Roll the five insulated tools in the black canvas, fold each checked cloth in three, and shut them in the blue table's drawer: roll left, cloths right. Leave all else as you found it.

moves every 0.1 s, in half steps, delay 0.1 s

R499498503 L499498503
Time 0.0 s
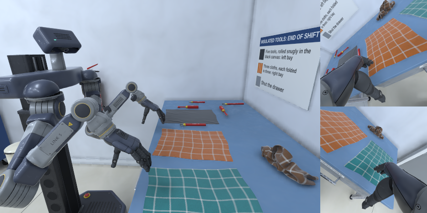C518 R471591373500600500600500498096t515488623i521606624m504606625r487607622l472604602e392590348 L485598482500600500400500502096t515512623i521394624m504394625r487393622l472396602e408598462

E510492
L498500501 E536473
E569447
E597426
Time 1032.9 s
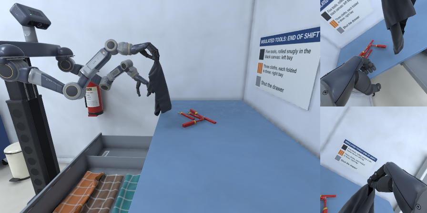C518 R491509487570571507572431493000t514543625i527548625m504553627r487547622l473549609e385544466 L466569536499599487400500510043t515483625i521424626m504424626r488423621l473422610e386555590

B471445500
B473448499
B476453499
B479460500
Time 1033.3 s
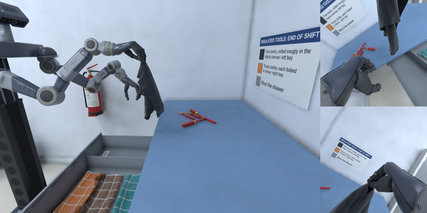C518 R476508464570571507572431492000t514543625i527548625m504553627r487547622l473549609e370544443 L450569512499599488400500510043t515483625i521424626m504424626r488423621l473422610e371555566

B483468500
B487476499
B492485500
hold
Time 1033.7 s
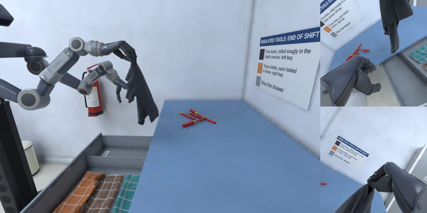C518 R468508450570571507572431492000t514543625i527548625m504553627r487547622l473549609e361544429 L442569499499599488400500510043t515483625i521424626m504424626r488423621l473422610e362555552

hold
hold
hold
hold
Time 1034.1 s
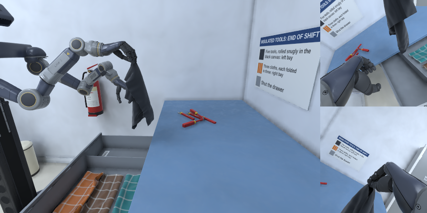C518 R468509452570571507572431493000t514543625i527548625m504553627r487547622l473549609e360544428 L443570500498599487400500510043t515483625i521424626m504424626r488423621l473422610e361555551

hold
hold
hold
hold
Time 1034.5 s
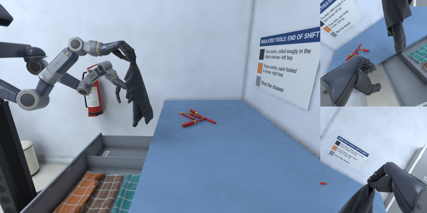C518 R468508451570571507572431492000t514543625i527548625m504553627r487547622l473549609e360544428 L442569500499599488400500510043t515483625i521424626m504424626r488423621l473422610e361555551

hold
hold
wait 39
L496500498t500499500r500501500
L490508497
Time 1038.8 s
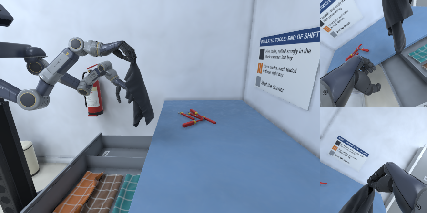C518 R468508451570571507572431492000t514543625i527548625m504553627r487547622l473549609e360544428 L442569500499599487400500510043t515483625i521424626m504424626r488423621l473422610e361555551

L483518494t501498499i500502499m500501499r500502500l500502500
L473530489502500500500t500498500m500502500
L462542484t500497500i500503500m500504500r500503500
L450552479502500500500t500496500i500502500m500501500l500503500
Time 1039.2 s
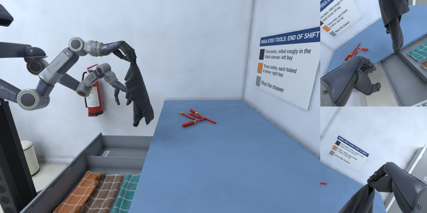C518 R468509451570571507572431492000t514543625i527548625m504553627r487547622l473549609e360544428 L439573499499599488400500510040t515481624i521426625m504425625r488425621l473423610e358559551

L443558476504500500500t500497500i500502500m500504499r500503500l500502500
L441560476t500497500m500502500r500503500l500504500
L439558476502500500500t501492498i500504499m500504499r500505500l500505500
L439554476502500500500t500497500i500504500m500504500l500504500e457536496
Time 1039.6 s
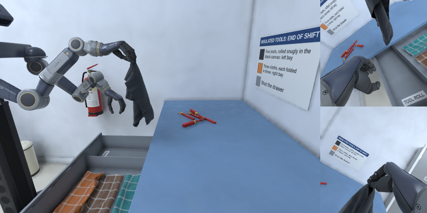C518 R468508451570571507572431492000t514543625i527548625m504553627r487547622l473549609e360544428 L428586494499599490400500510033t515477624i521428625m504429625r488429621l473426610e349569550

L439550476504500500500t500497500m500505500r500504500l500505500
L439548476i500503501r500503500
L437546474502500502500t500497500i500504500m500505500r500504500l500505500
L435542474502500504500i500505500
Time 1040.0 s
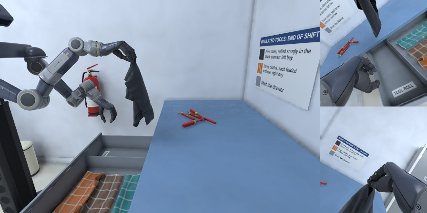C518 R468509451570571507572431492000t514543625i527548625m504553627r487547622l473549609e360544428 L415598489500600492400500509024t515472624i521433625m504434625r488434621l473432610e338577548

L433538475503500506500t500497500i500505500m500505500r500505500l500504500
L431536471503500508500t500497500i500505500
L429532469503502510500t500497500i500505500m500505500r500505500l500504500e473514487
L429530471503502510500t499497500i500504500m500503500
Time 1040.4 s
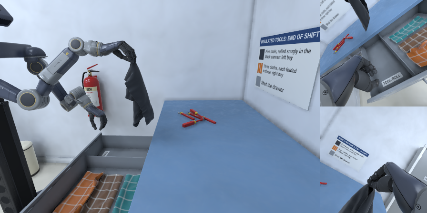C518 R468508451570571507572431492000t514543625i527548625m504553627r487547622l473549609e360544428 L400606483496600493400496509015t516469624i521439625m504440625r488439622l473437610e328583545

L433530475503500510500t499497500i500505500m500505500r500505500l500506500
L438530478503500510500t500497500i500505500m500505500r500505500l500506500
L446530485503500510500t500496500i500506500m500505500r500505500l500506499
L453530497i500505500m500504500r500504500
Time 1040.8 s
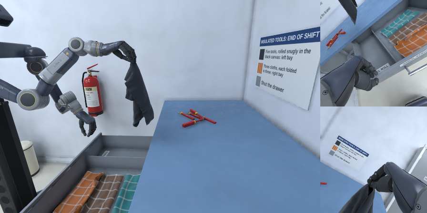C518 R468508451570571507572431492000t514543625i527548625m504553627r487547622l473549609e360544428 L385613477489599496401489510005t515465624i521445626m504445625r488445622l473443610e320587542

L462530502t500496500l500502500
L472530501t500496500
L482530502t500496501
L490532501t500497500
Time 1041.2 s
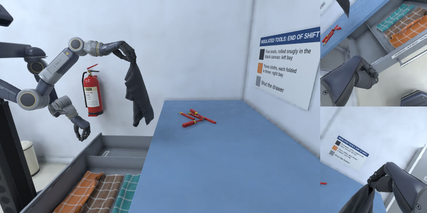C518 R468508451570571507572431492000t514543625i527548625m504553627r487547622l473549609e360544428 L377620477486599496401486509000t515461624i521449626m504449625r488449622l473447609e308589538

L496532500t501494498i500504498m500502499
L498528502500500500500t501491497i500506498
L498524502t500496498i500503498
L498518500i499503499
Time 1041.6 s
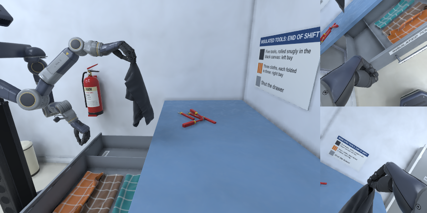C518 R468509451570571507572431492000t514543625i527548625m504553627r487547622l473549609e360544428 L376627477486599496401486510000t515458624i522449626m504450625r488449622l473447609e301590534

L498512500
hold
L498500500
hold
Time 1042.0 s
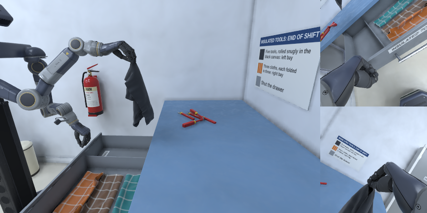C518 R468508451570571507572431492000t514543625i527548625m504553627r487547622l473549609e360544428 L376630477486599496401486510000t515459624i521449626m504450625r488449622l473447609e299590533

hold
L500498500
L502498500
L506500499
L510500499500500498500
L514500501e532496521
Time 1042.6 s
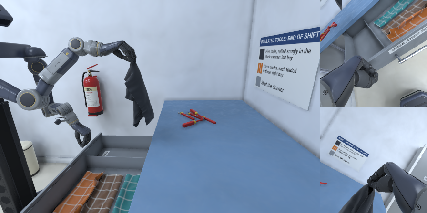C518 R468508451570571507572431492000t514543625i527548625m504553627r487547622l473549609e360544428 L377630477486599496401486510000t515459624i521449626m504450625r488449622l473447609e301590534

L516500498500500498500e539494524
L520498500t501496499e540494522
L524500500500500498500e540494518
L526500499e540494516
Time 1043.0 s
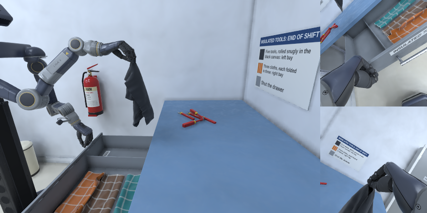C518 R467508451570571507571430492000t514543625i527548625m504553627r487547622l473549609e360544428 L381630476487599496401488510000t515459624i521449626m504452624r488449622l473447609e308589538

L528500499500500498500e540494514
L530500499498500496500e539492512
L532498499498500496500
L534500499500500496500
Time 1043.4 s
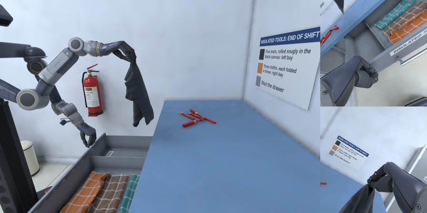C518 R468509451570571507572431492000t514543625i527548625m504553627r487547622l473549609e360544428 L387630476490599496401490510000t515459624i521449626m504452624r488449622l473447609e315588541

L538500496500500496500
L542500496500500496500m500498501
L546500495500500496500
L548500495500500496500
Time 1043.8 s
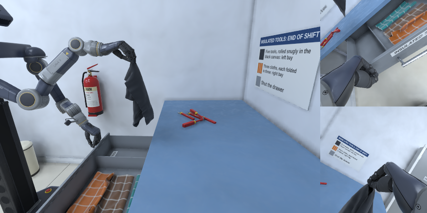C518 R468508451570571507572431492000t514543625i527548625m504553627r487547622l473549609e360544428 L395630475493600496401493510000t515459624i521449626m504452624r488449622l473447609e324585542

L548498497500500496500
L550498497499500494500
L552498495
L552498495498500496500
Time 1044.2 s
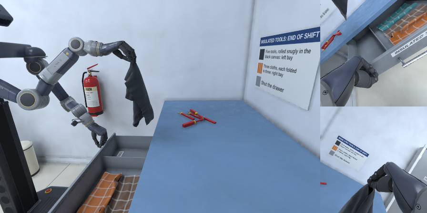C518 R468508451570571507572431492000t514543625i527548625m504553627r487547622l473549609e360544428 L406630474496600496401497510000t515459624i521449626m504452624r488449622l473447609e332582541

L554500495497500494500e544476494
L552500497
L552500497500500496500
L550500497499500494500
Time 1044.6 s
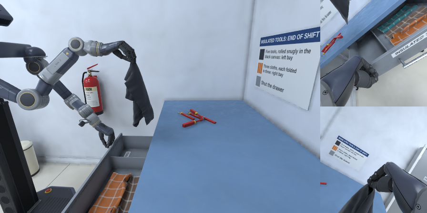C518 R468508451570571507572431492000t514543625i527548625m504553627r487547622l473549609e360544428 L418630473499600495400500510000t515459624i521449626m504452625r488449622l473447609e341577540

L550498495
L548498495500500496500
L546498495499500494500
L542500498
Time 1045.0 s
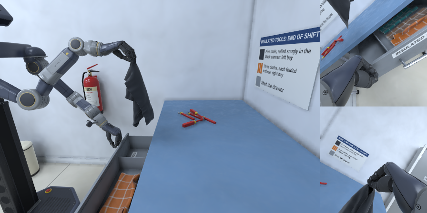C518 R468508451570571507572431492000t514543625i527548625m504553627r487547622l473549609e360544428 L429630472503600495401503510000t515459624i521449626m504452625r488449622l473447609e348573536

L540500498500500496500
L536500498499500494500
L532500497
L528498497500500496500
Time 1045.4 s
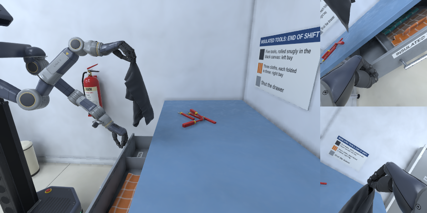C518 R468508451570571507572431492000t514543625i527548625m504553627r487547622l473549609e360544428 L438630471506600494401507510000t515459624i521449626m504452625r488449622l473447609e353569532

L524498498500500496500
L520498498500500496500
L520498498
L520498498500500498500
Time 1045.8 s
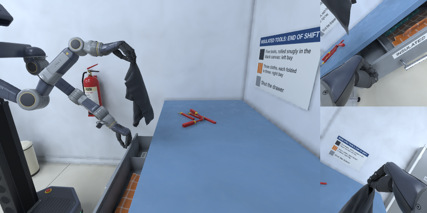C518 R468508451570571507572431492000t514543625i527548625m504553627r487547622l473549609e360544428 L444630470509599494401509510000t515459624i521449626m504452625r488449622l473447609e356567529

L518498500500500498500
L516500498500500498500
L514500499500500498500
L510500499
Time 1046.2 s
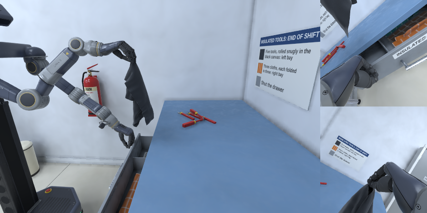C518 R468508451570571507572431492000t514543625i527548625m504553627r487547622l473549609e360544428 L448630470510599494401511510000t515459624i521449626m504452625r488449622l473447609e358564526

L506500499500500498500
L504500500
L502498500
hold
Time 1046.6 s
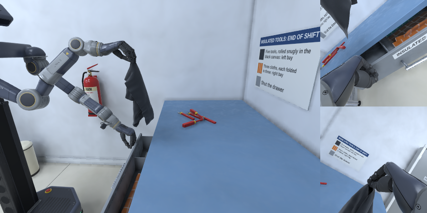C518 R468508451570571507572431492000t514543625i527548625m504553627r487547622l473549609e360544428 L451630470512599494401512510000t515459624i521449626m504452625r488449622l473447609e359563524

hold
hold
L492498503
L487496507
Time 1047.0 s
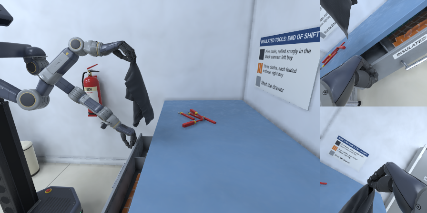C518 R468508451570571507572431492000t514543625i527548625m504553627r487547622l473549609e360544428 L451630470512599494401512510000t515459624i521449626m504452625r488449622l473447609e359563524

L479492512t500498499i500501499m500498500r500499500l500498500e495510527
L474488517t500501500i500498500m500496500r500496500l500496500e489512535
L466484521t500506501i500492501m500494500r500492500l499492500
L463476528t500504500m500494500r500495500l500495500
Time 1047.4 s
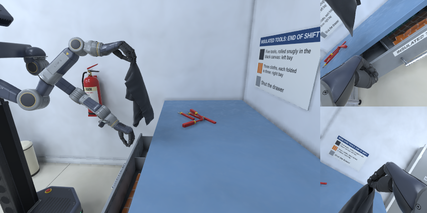C518 R468508451570571507572431492000t514543625i527548625m504553627r487547622l473549609e360544428 L446628473512599494401512510000t515460624i521447626m504448625r488446622l473444609e357565530

L459468534t500507500i500493499m500491500r500493500l500494500
L456462539500500498500t500503500i500498499m500496500r500498500l500498500
L454454545t500506500i500495499m500494500r500494500l500494500
L455446549r500496500l500496500
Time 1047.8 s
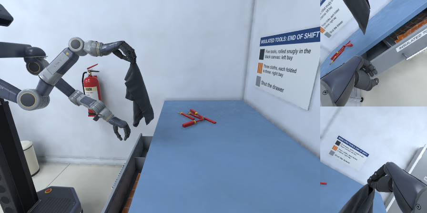C518 R468509451570571507572431492000t514543625i527548625m504553627r487547622l473549609e360544428 L438621480513599493401514509011t515466624i521440625m504440625r488439622l473438609e349572541

L455438551500500498500t500506500i500494500m500494500r500494500l500494500e462514544
L457436553
L465438552t500505500i500495500m500495500r500495500l500495500
L471442547500502500500
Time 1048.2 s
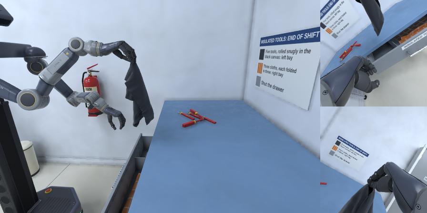C518 R468508451570571507572431492000t514543625i527548625m504553627r487547622l473549609e360544428 L429607492515599493402515509024t515472624i521434625m504434625r488433622l473431609e339576550

L478446542500502498500t500504500i500496500m500496500r500496500l500496500
L484450540502500498500t501504500i500497500m500497500r500497500l500497500
L489456533
L492464525500500500500i500498500m500498500l500498500
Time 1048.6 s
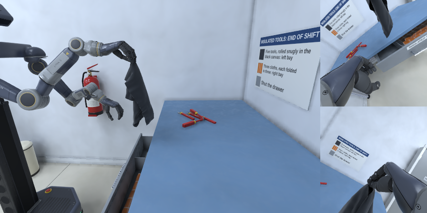C518 R468509451570571507572431492000t514543625i527548625m504553627r487547622l473549609e360544428 L425596501516598493402517510033t515477624i521429625m504429625r488428622l473426609e334577555

L496474519t500501500i500499500r500499500e506490516
L497482512
hold
L498496500
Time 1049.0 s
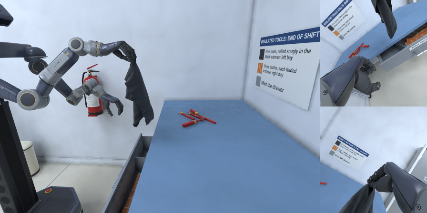C518 R468509451570571507572431492000t514543625i527548625m504553627r487547622l473549609e360544428 L424591505516598493402517510036t515478624i521428625m504427625r488427622l473425609e334575558

hold
L498498498500500498500
hold
hold
hold
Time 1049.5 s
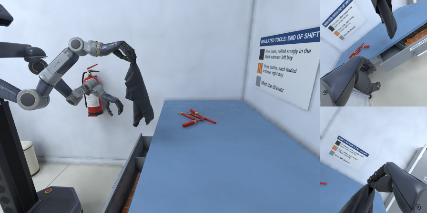C518 R468508451570571507572431492000t514543625i527548625m504553627r487547622l473549609e360544428 L424591505517598493402518510036t515478624i521428625m504427625r488427622l473425609e334576558

B504500500
B513500500
B523501500
B531502500
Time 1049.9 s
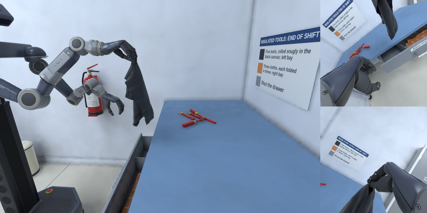C518 R470508451570571507571430493000t514543625i527548625m504553627r487547622l473549609e362544428 L427590505517598493402518510036t515478624i521428625m504427625r488427622l473425609e336576558

B538502501
B544501501
B548501501
B550502500
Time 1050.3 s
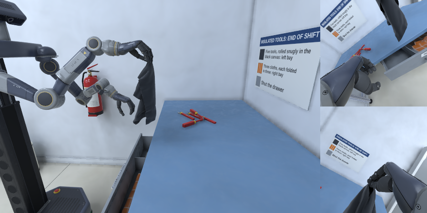C518 R489509450570571507572431493000t514543625i527548625m504553627r487547622l473549609e379544427 L446591504517598493402518509036t515478624i521428625m504427625r488427622l473425609e353575557

B550502500
B548502500
B544502501
B539502501
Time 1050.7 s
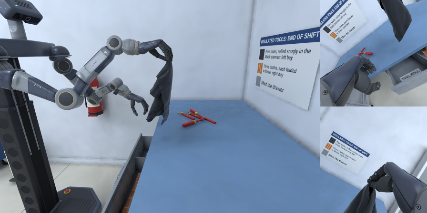C518 R511509449570571507572431493000t514543625i527548625m504553627r487547622l473549609e400544425 L467591503517598493402517509036t515478624i521428625m504427625r488427622l473425609e374576556

B532501500
B523501500
B513500500
hold
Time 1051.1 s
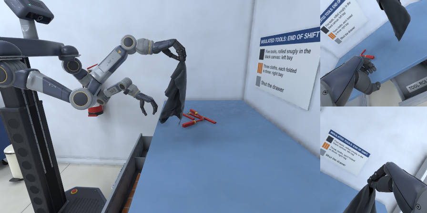C518 R524509449570571507572431493000t514543625i527548625m504553627r487547622l473549609e415544425 L480591502517598493402517509036t515478624i521428625m504427625r488427622l473425609e388576555

hold
hold
hold
hold
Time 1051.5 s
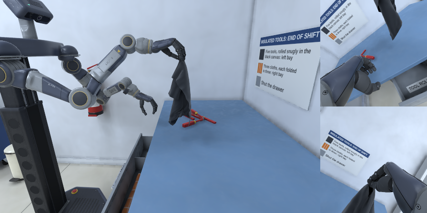C518 R523508448570571507571430493000t514543625i527548625m504553627r487547622l473549609e416544425 L479590502517598493402518509036t515478624i521428625m504427625r488427622l473425609e389576555

hold
hold
hold
hold
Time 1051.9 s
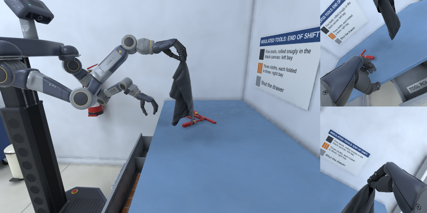C518 R524509448570571507572431493000t514543625i527548625m504553627r487547622l473549609e416544425 L480591502517598493402518509036t515478624i521428625m504427625r488427622l473425609e390576555

hold
hold
hold
hold
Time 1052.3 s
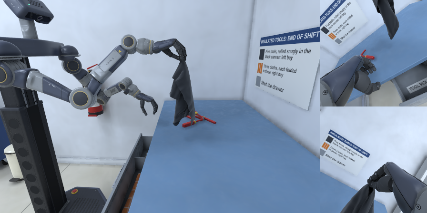C518 R524509448570571507572431493000t514543625i527548625m504553627r487547622l473549609e416544425 L480591502517598493402518509036t515478624i521428625m504427625r488427622l473425609e389576555

hold
hold
hold
hold
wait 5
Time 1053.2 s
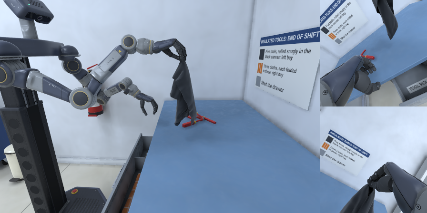C518 R524508448570571507572431493000t514543625i527548625m504553627r487547622l473549609e416544425 L480591502517598493402518509036t515478624i521428625m504427625r488427622l473425609e389576555

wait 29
R494504505
R493512509500500502500
R489524515500500504500
R488532517501500506500
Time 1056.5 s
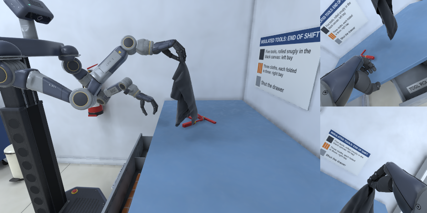C518 R523510449569572507572431493000t514543625i527548625m504553627r487547622l473549609e415545425 L480591502517598493402518509036t515478624i521428625m504427625r488427622l473425609e389576555

R486540517501500506500
R485544513501500508500
R485546508501500510500
R486544501501500508500
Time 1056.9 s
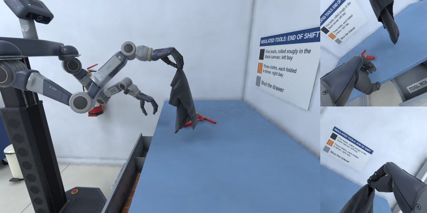C518 R521519453566575508575435492000t514543625i527548625m504553627r487547622l473549609e413549427 L480591502517598493402518509036t515478624i521428625m504427625r488427622l473425609e389576555

R487542495501500508500
R489542487501500510500
R489540473501500510500
R490538461501500510500
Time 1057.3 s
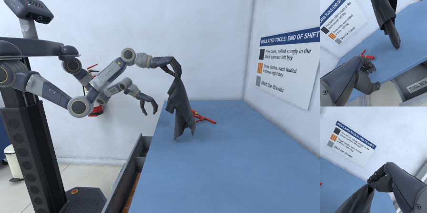C518 R518529453560579508580440492000t514543625i527548625m504553627r487547622l473549609e411554426 L480591502517598493402518509036t515478624i521428625m504427625r488427622l473425609e389576555

R492532455501500510500
R491526453501500508500
R489522451499500508500
R487518449499502508500
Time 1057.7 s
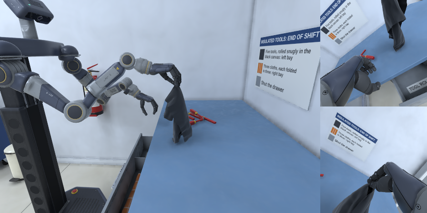C518 R516537444555583508584446492000t514543625i527548625m504553627r487547622l473549609e408558422 L480591502517598493402518509036t515478624i521428625m504427625r488427622l473425609e389576555

R487514447499502506500
R489514447499502506500
R491518451499502508500
R496522458499502508500
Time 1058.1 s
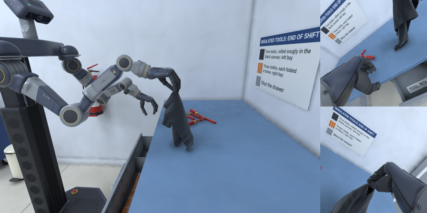C518 R514541432550586507586450491000t514543625i527548625m504553627r487547622l473549609e407560417 L480591502517598493402518509036t515478624i521428625m504427625r488427622l473425609e389576555

R503528464499502508500
R511534469499500510500
R518540474499500510500
R522542482499500510500
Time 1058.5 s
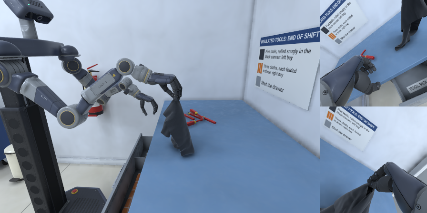C518 R515547424544590506590457491000t514543625i527548625m504553627r487547622l473549609e407560414 L480591502517598493402518509036t515478624i521428625m504427625r488427622l473425609e389576555

R525542488499502508500
R527538493501502506500
R528532497501500506500
R524526498501500506500
